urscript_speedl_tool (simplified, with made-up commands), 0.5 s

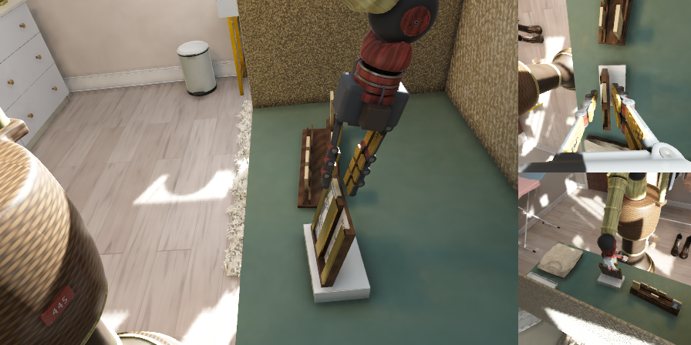R 85 442 495, -26 96 -1, 96 26 3, 30. Camera 632, -8 64 77, 99 12 0

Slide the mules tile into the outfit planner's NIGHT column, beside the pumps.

speedl(in_tool([0.030, -0.008, -0.052, -0.03, 0.00, 0.01]), a=5)
rq_move(197)
